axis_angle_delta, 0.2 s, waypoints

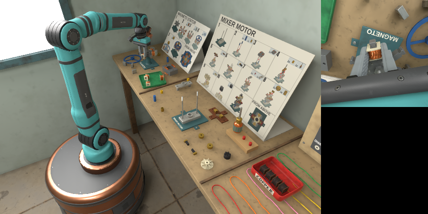R 334 487 96, -1 -1 -100, -84 55 0, 25. Camera 545 -952 802, -7 78 -63, 100 3 -7

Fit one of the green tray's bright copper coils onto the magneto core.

position: 0.1 0.1 0.0; rotation: 0.60 -0.50 -0.63 0.8; gripper: 0.0
